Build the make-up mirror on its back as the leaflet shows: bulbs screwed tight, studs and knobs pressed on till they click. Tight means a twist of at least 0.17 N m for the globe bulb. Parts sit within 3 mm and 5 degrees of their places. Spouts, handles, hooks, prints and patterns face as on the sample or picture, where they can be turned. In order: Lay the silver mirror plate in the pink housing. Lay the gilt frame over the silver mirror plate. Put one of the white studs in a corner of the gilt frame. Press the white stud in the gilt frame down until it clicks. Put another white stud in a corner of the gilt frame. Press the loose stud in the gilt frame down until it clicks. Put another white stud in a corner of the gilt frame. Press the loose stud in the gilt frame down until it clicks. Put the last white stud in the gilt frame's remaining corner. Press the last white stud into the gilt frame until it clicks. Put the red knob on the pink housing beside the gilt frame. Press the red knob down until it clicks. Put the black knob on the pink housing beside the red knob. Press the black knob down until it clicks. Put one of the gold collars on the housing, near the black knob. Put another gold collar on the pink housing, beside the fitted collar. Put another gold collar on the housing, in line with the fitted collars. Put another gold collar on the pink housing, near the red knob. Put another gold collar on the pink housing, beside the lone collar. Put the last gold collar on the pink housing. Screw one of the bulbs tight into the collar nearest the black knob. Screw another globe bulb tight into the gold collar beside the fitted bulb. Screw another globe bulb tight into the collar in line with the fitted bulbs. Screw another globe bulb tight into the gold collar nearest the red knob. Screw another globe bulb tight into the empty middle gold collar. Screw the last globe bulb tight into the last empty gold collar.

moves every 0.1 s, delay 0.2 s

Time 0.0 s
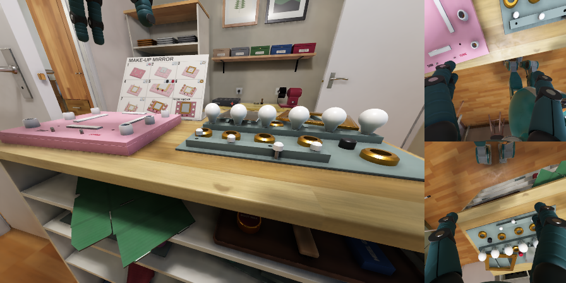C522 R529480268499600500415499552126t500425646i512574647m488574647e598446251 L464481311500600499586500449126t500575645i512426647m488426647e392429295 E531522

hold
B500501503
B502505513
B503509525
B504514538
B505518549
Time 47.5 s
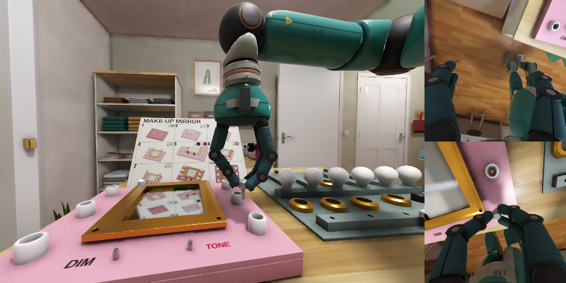C501 R510518309500600500599500490007t500488645i512512647m488512646e584460318 L412490254500600499594500534126t500575645i512426647m488426647e378438188 E480502

R493507498
hold
hold
hold
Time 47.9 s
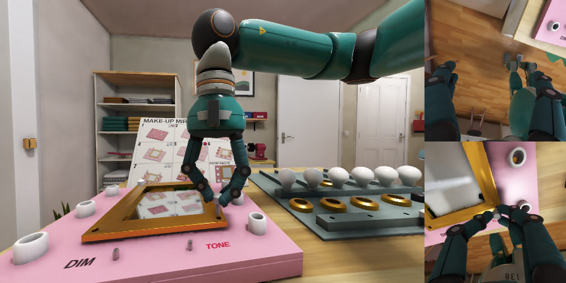C501 R502522307500600500599500490007t500488645i512512647m488512646e575462321 L412490254500600499594500534126t500575645i512426647m488426647e378438188 E480502

hold
R501501500501500500500
R501503500
R501504500501500499500
R501504500
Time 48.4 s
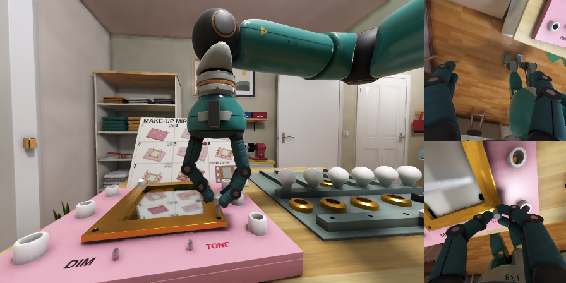C501 R502522307500600501599500490007t500488645i512512647m488512646e575462321 L412490254500600499594500534126t500575645i512426647m488426647e378438188 E480502

R500504500
R500504500
R500504500
R500505500
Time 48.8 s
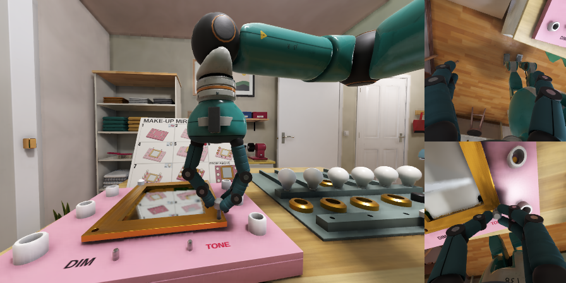C501 R502524307501600501599499490007t500488645i512512647m488512646e575463321 L412490254500600499594500534126t500575645i512426647m488426647e378438188 E480502

R499505500
R499504500
R500504500t500507498i500493497m500495498
R500505500
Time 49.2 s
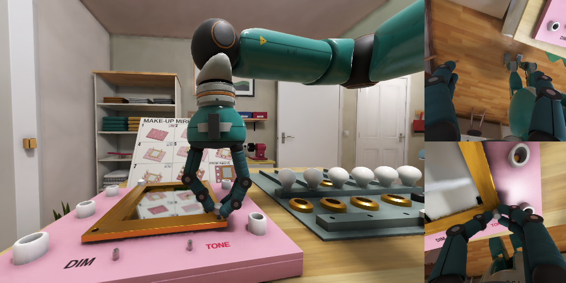C501 R502526307501600501599499490007t500488645i512512647m488512646e575464321 L412490254500600499594500534126t500575645i512426647m488426647e378438188 E480502

R500504500
hold
hold
hold
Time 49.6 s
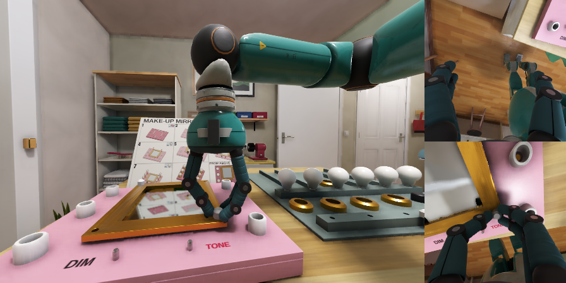C501 R502528307501600501599499490007t500488646i512511647m488512646e575465322 L412490254500600499594500534126t500575645i512426647m488426647e378438188 E480502

R501500500t500504499i500497499m500497499
Rt500500499i500499500m500499500
R502500500t500499500i500502500m500502500
R502499500t500497500i500503500m500503500
R501493500t500497500i500504500m500505500
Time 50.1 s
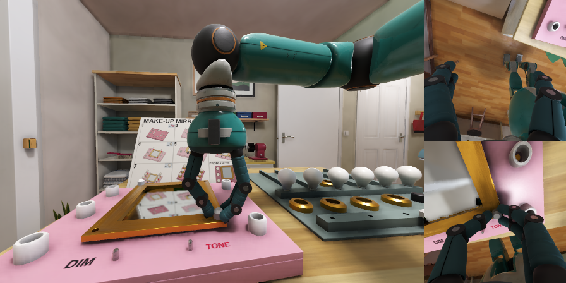C501 R502528307501600501599500490009t500486646i512512647m488512647e575465322 L412490254500600499594500534126t500575645i512426647m488426647e378438188 E480502

R500487500499500501500t500501500i500501500m500501500
R499490500t500499500i500502500m500501500
R499496500t500505500i500495500m500496500
R499498500t500506500m500495500
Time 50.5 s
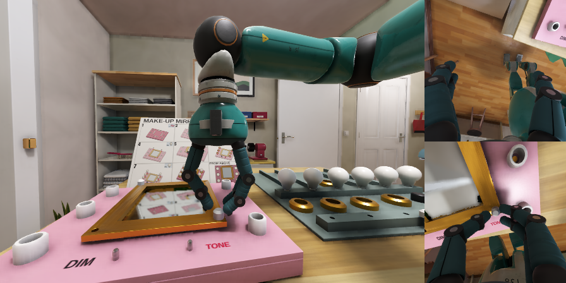C501 R503524307500600501599500490014t500484646i512515647m488515646e576464321 L412490254500600499594500534126t500575645i512426647m488426647e378438188 E480502

Ri500494500
R500503500t500506500i500494500m500495500
R500506500t500506500i500494500m500495500
Rm500495500
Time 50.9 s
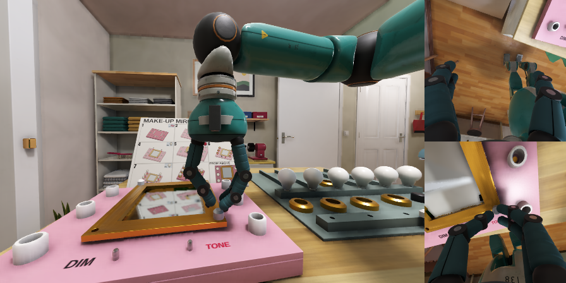C501 R502523307500600501599500490004t500490646i512510647m488511647e576464321 L412490254500600499594500534126t500575645i512426647m488426647e378438188 E480502

R500502500t500502499i500498499m500499500
Rt500510495i500492496m500493497
R500501500t500518490i500485493m500486494
R500501500t500528481i500476487m500477487
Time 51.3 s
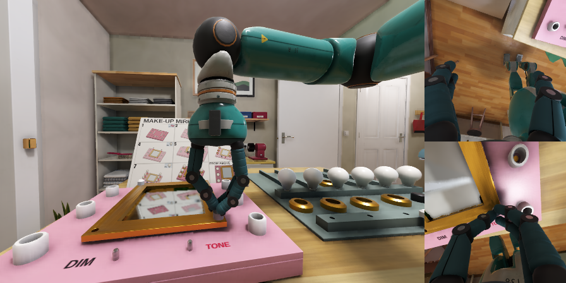C501 R502525307500600501599500490000t500494646i512506647m488507647e576464321 L412490254500600499594500534126t500575645i512426647m488426647e378438188 E480502

R500506500t500523485i500481490m500482490
R501511500t500519489i500486493m500487493
R502514500t500514493i500490495m500491496
R503516499t500510495i500493496m500494497
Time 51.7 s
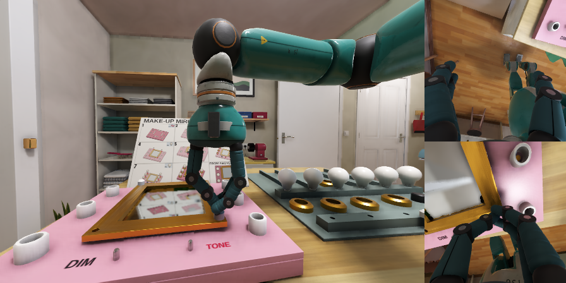C501 R502526307499600501599501490000t500500643i512501645m488502644e575465321 L412490254500600499594500534126t500575645i512426647m488426647e378438188 E480502

R504515500i500493497
Ri500492496
Rt500511495m500493498
Rt500512494i500491496m500493497
Rt500513494i500490496m500492497
hold
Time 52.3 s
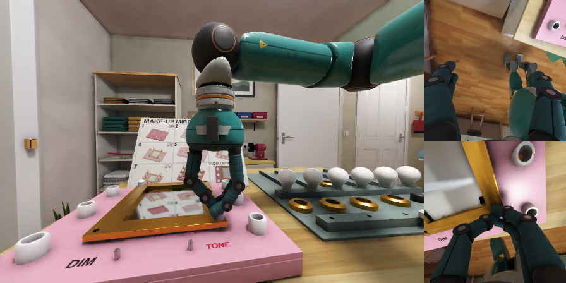C501 R501527307499600501599502490000t500499643i512501644m488502644e575466322 L412490254500600499594500534126t500575645i512426647m488426647e378438188 E480502

R501499501500500500500t500514493i500489495m500491496
R503493501499500499500t500515492
R508489501t500516491i500487494m500489495
R518486503500501500500t500514492i500488494m500490495
R529487507500503500500
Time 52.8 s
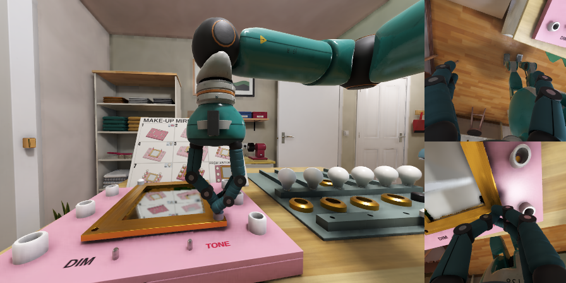C501 R502524307500600500599501490000t500499643i512502645m488503645e575465321 L412490254500600499594500534126t500575645i512426647m488426647e378438188 E480502

R539491510500504500500t500506495i500495496m500496497
R546493512500505500500t500493500i500507500m500507500
R549495511500505500500t500483502i500515501m500514501
R549497509500505499500t500483503i500515502m500514502
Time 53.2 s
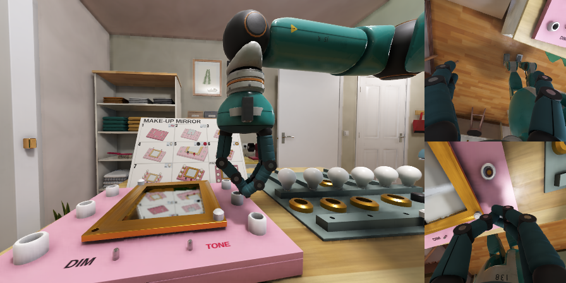C501 R516520310499600501599501485000t500498643i512502645m488503645e588462317 L412490254500600499594500534126t500575645i512426647m488426647e378438188 E480502

R549498509500506499500e545487464
R550498508499506500500
R550499506499505500500
R550501505500505499500
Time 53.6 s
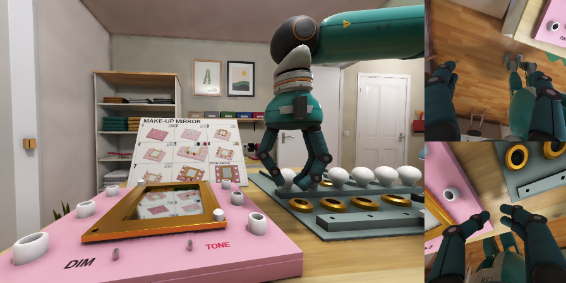C501 R538518315499600501597501476018t500482646i512517647m488517646e609458303 L412490254501600499594500534126t500575645i512426647m488426647e378438188 E480502

R550501504500506499500
R550501503500506500500
R551502502500505500500
R550504500500505499500
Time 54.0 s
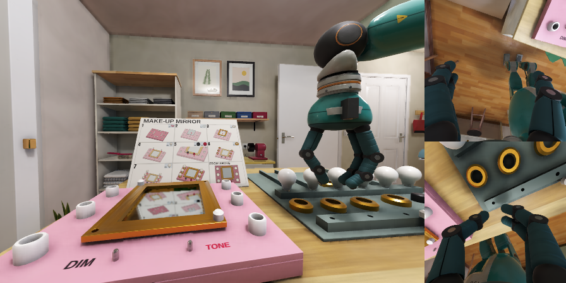C501 R560518317499600501595501468020t500481646i512518647m488518646e624453283 L412490254500600499594500534126t500575645i512426647m488426647e378438188 E480502

R550506499500505499500e511491459
R549508498500505500500e508493462
R543510498500505500500e505494469
R536512497500504500500
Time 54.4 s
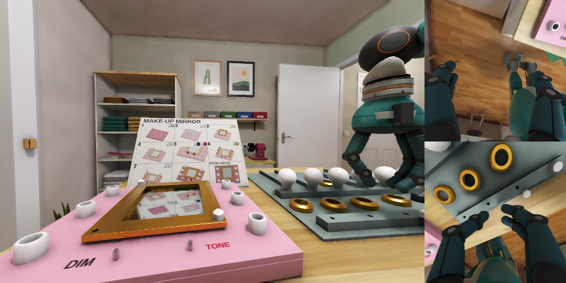C501 R583520317500600501592501461020t500481646i512518647m488518646e631447264 L412490254500600499594500534126t500575645i512426647m488426647e378438188 E480502

R525513498500503500500
R515511499
R507507499
hold
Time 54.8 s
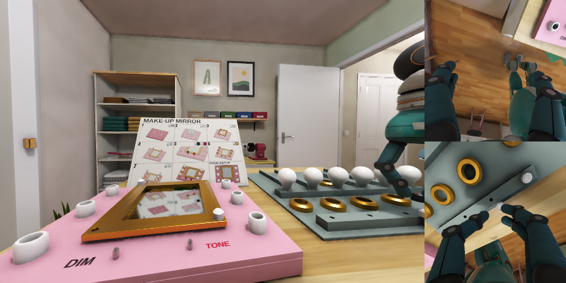C501 R597525316499600501590501456020t500481646i512518647m488518646e632445253 L412490254500600499594500534126t500575645i512426647m488426647e378438188 E480502

hold
hold
R500509500500500499500
R500516500
R499514500
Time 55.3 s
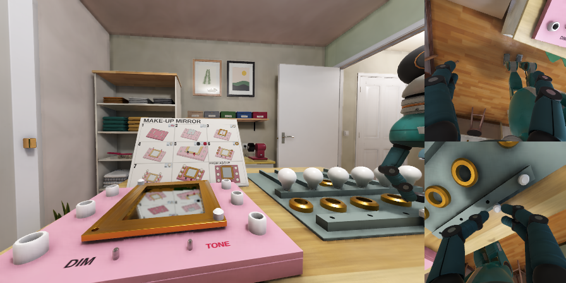C501 R598527316500600501590501456020t500481646i512518647m488518646e632445253 L412490254500600499594500534126t500575645i512426647m488426647e378438188 E480502

R500509500t500505500i500495500m500496500
R500505500t500506500m500495500
R500503500t500506500i500494500
Rt500506500i500494500m500495500
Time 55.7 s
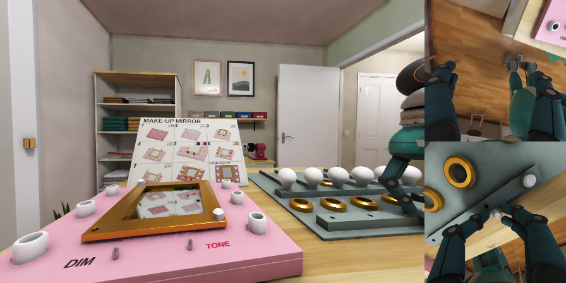C501 R598532315500600501590500456016t500483646i512516647m488516647e632445255 L412490254500600499594500534126t500575645i512426647m488426647e378438188 E480502

Rt500506500i500494500m500495500
Rt500502499i500498499m500499500
Rt500505497i500496498m500497498
R500499500t500508495i500494496m500495497
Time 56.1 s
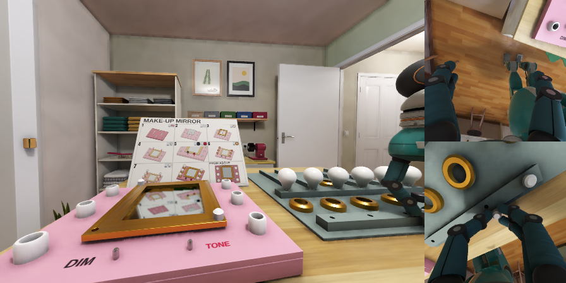C501 R598532316500600501590500456008t500487647i512512648m488513647e632445256 L412490254500600499594500534126t500575645i512426647m488426647e378438188 E480502

R500493500i500494497
R499484500t500508497m500494498
R493477501500499500500i500494498
R484472502500497500500
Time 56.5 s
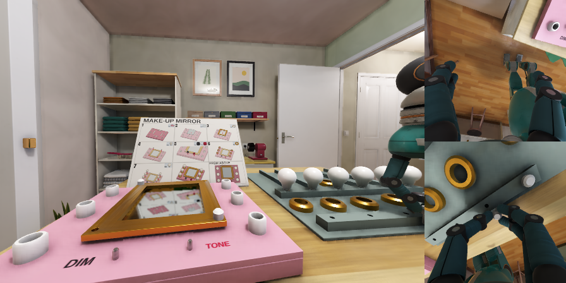C501 R598530316500600501590500456007t500488645i512511646m488513646e632445255 L412490254500600499594500534126t500575645i512426647m488426647e378438188 E480502

R470473502500495500500
R458478503500493500500e499509525
R452483503500492500500
R450488503500491500500
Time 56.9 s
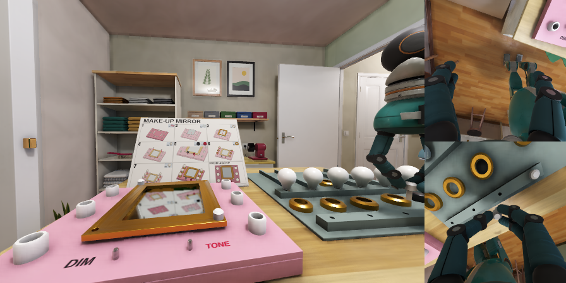C501 R588519316500600501592500461007t500488645i512511646m488513646e632445256 L412490254500600499594500534126t500575645i512426647m488426647e378438188 E480502

R449492501499491500500
R447494500499491500500
R447497500500491500500
R448500499500491500500
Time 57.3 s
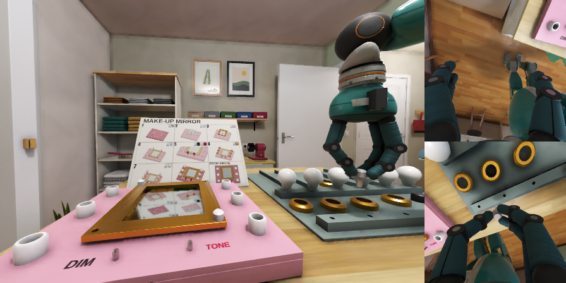C501 R566514317501600501597500474007t500488645i512511646m488513646e629450273 L412490254500600499594500534126t500575645i512426647m488426647e378438188 E480502

R448500497500491501500e469511546
R448500497500491501500e463509544
R448500496500491500500e459508542
R448501495500491500500
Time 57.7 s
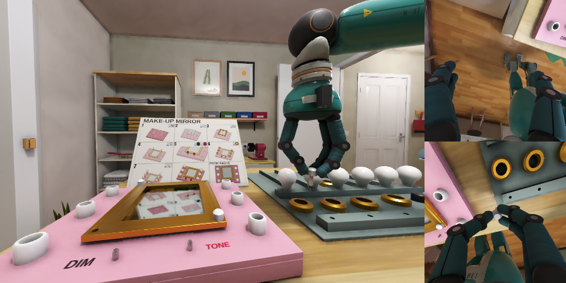C501 R542513316500600501599500488007t500488645i512511646m488513646e617455295 L412490254500600499594500534126t500575645i512426647m488426647e378438188 E480502

R448500494500491501500
R448501492500491501500
R448500492500491501500
R448500491500491500500e446503520
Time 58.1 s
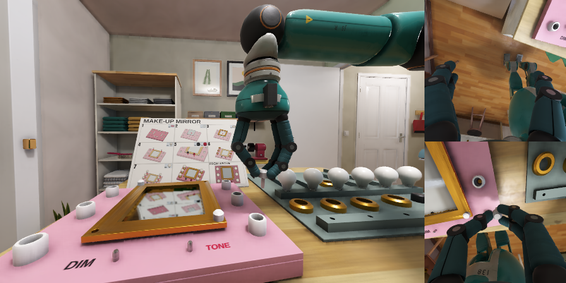C501 R519514314500600500600500501007t500488645i512511646m488513646e597459312 L412490254500600499594500534126t500575645i512426647m488426647e379438188 E480502

R449500490500491500500e446499514
R449501489500491501500
R449501488500491501500
R450505487500491500500
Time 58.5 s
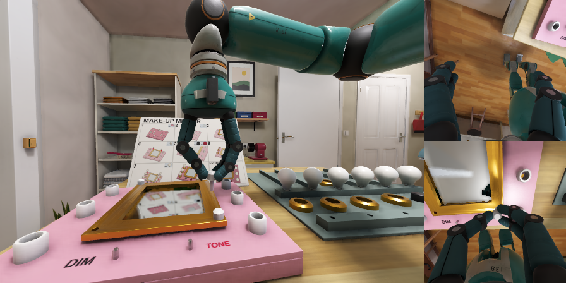C501 R496513309500600500599500515007t500488645i512511646m488513646e573461321 L412489254500600499594500534126t500575645i512426647m488426647e378438188 E480502

R449505487500491501500
R451507486500492501500
R456510487500492501500
R463512489500493501500
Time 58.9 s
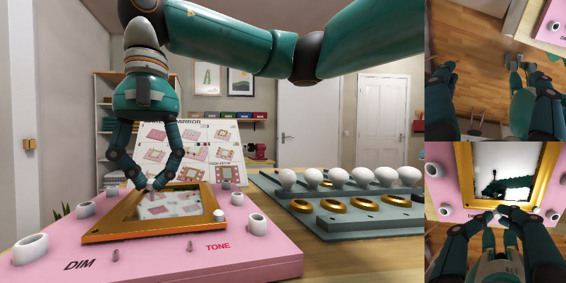C501 R474516304500600500596500528007t500488645i512511646m488513646e549463322 L412490254500600499594500534126t500575645i512426647m488426647e379438188 E480502

R475513492500496501500
R485511495500498501500
R494507498
R499503499
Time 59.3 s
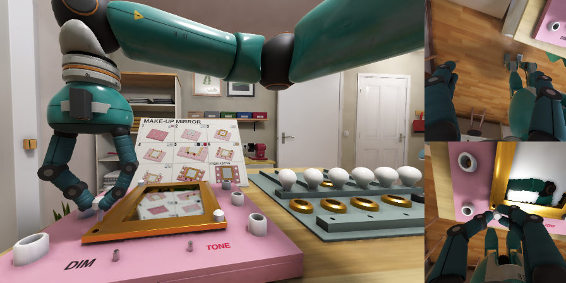C501 R460521299500600500593500536007t500488645i512511646m488513646e533466319 L412490254500600499594500534126t500575645i512426647m488426647e379438188 E480502

hold
hold
hold
R500501501500500499500m500493497
R500502501500499497500
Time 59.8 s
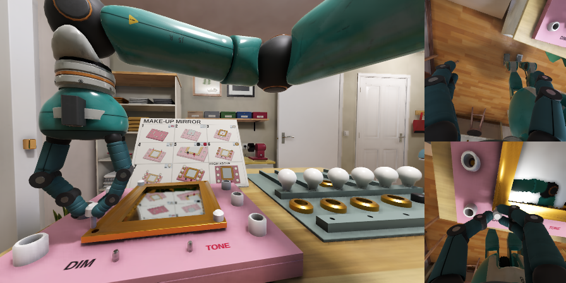C501 R459522299499600500593501537007t500488645i512511646m488513646e531467319 L412490254500600499594500534126t500575645i512426647m488426647e379438188 E480502

R500503500
R500504500
R500505500
R500505500
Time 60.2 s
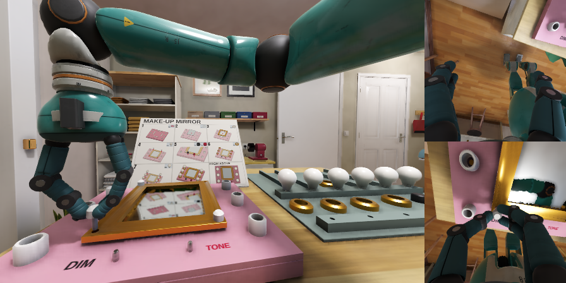C501 R459523299502600500593498537007t500488645i512511646m488512646e530467319 L412490254500600499594500534126t500575645i512426647m488426647e379438188 E480502

R500504500
R500504500
R500505500
R500505501
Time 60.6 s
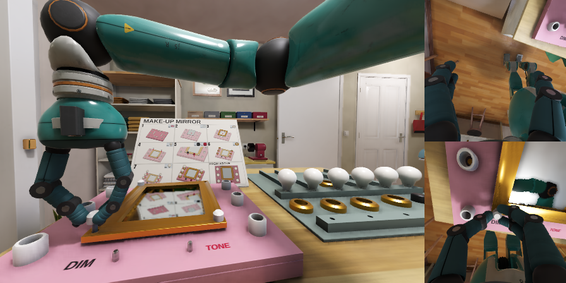C501 R459525299502600500593498537007t500488645i512511646m488512646e530468319 L412490254500600499594500534126t500575645i512426647m488426647e378438188 E480502

R500505501
R500504500
hold
R500501500
